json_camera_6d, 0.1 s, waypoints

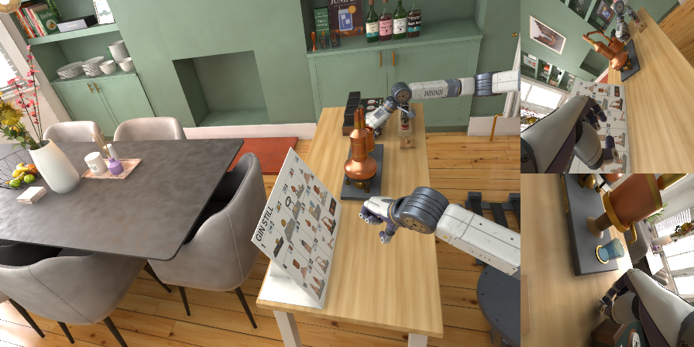R 505 -168 1566, 8 57 82, -90 39 -18, 0, tips 15 38 125, 16 56 126, 6 44 74, -10 40 66, -21 39 60. L 296 144 889, -12 74 67, 13 68 -72, 16, tips 17 -25 106, 17 -68 107, 6 -43 74, -10 -40 66, -21 -39 60. Base. Camera 899, -21 -79 -58
{"right": {"position": [0.505, -0.168, 1.566], "rotation": [0.420, 0.724, -0.547, -0.904, 0.387, -0.181], "gripper": 0.000, "thumb": [0.015, 0.038, 0.125], "index": [0.016, 0.056, 0.126], "middle": [0.006, 0.044, 0.074], "ring": [-0.010, 0.040, 0.066], "little": [-0.021, 0.039, 0.060]}, "left": {"position": [0.296, 0.144, 0.889], "rotation": [0.984, 0.002, 0.177, 0.129, 0.678, -0.724], "gripper": 0.016, "thumb": [0.017, -0.025, 0.106], "index": [0.017, -0.068, 0.107], "middle": [0.006, -0.043, 0.074], "ring": [-0.010, -0.040, 0.066], "little": [-0.021, -0.039, 0.060]}, "base": [0.000, 0.000, 0.000]}

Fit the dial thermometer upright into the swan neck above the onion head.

{"right": {"position": [0.511, -0.171, 1.554], "rotation": [0.420, 0.726, -0.545, -0.905, 0.383, -0.186], "gripper": 0.000, "thumb": [0.016, 0.046, 0.122], "index": [0.018, 0.049, 0.123], "middle": [0.006, 0.044, 0.072], "ring": [-0.010, 0.040, 0.064], "little": [-0.021, 0.039, 0.058]}, "left": {"position": [0.296, 0.143, 0.889], "rotation": [0.983, -0.003, 0.183, 0.138, 0.672, -0.728], "gripper": 0.016, "thumb": [0.017, -0.025, 0.106], "index": [0.017, -0.068, 0.107], "middle": [0.006, -0.043, 0.073], "ring": [-0.010, -0.040, 0.065], "little": [-0.021, -0.039, 0.059]}, "base": [0.000, 0.000, 0.000]}
